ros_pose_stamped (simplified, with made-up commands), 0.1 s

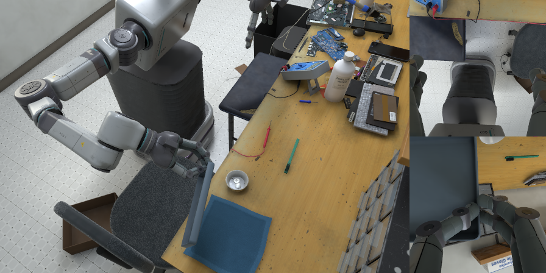R 653 -531 957, 73 33 -59, -31 94 15, 0, tips 0 -6 144, 12 7 146, -12 7 146. L 565 -27 1022, 0 0 -100, 0 -100 0, 126, tips 0 75 145, 12 -74 147, -12 -74 147. Camera 902 -843 1609, -36 48 -80, 85 52 -8
right_pose: {position: {x: 0.6527, y: -0.5306, z: 0.9572}, orientation: {x: -0.107, y: 0.886, z: 0.136, w: 0.431}}
right_gripper: {position: 0.0000}
right_thumb: {thumb_x: 0.0000, thumb_y: -0.0059, thumb_z: 0.1440}
right_index: {index_x: 0.0115, index_y: 0.0072, index_z: 0.1459}
right_middle: {middle_x: -0.0115, middle_y: 0.0070, middle_z: 0.1457}
left_pose: {position: {x: 0.5651, y: -0.0265, z: 1.0218}, orientation: {x: -1.000, y: 0.000, z: 0.000, w: 0.001}}
left_gripper: {position: 0.1261}
left_thumb: {thumb_x: 0.0000, thumb_y: 0.0751, thumb_z: 0.1454}
left_index: {index_x: 0.0115, index_y: -0.0740, index_z: 0.1466}
left_middle: {middle_x: -0.0115, middle_y: -0.0740, middle_z: 0.1466}

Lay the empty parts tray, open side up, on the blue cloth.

right_pose: {position: {x: 0.6547, y: -0.5436, z: 0.9427}, orientation: {x: -0.187, y: 0.907, z: 0.106, w: 0.361}}
right_gripper: {position: 0.0005}
right_thumb: {thumb_x: 0.0000, thumb_y: 0.0290, thumb_z: 0.1172}
right_index: {index_x: 0.0115, index_y: -0.0256, index_z: 0.1250}
right_middle: {middle_x: -0.0115, middle_y: -0.0257, middle_z: 0.1238}
left_pose: {position: {x: 0.5650, y: -0.0266, z: 1.0218}, orientation: {x: -1.000, y: 0.000, z: 0.001, w: 0.001}}
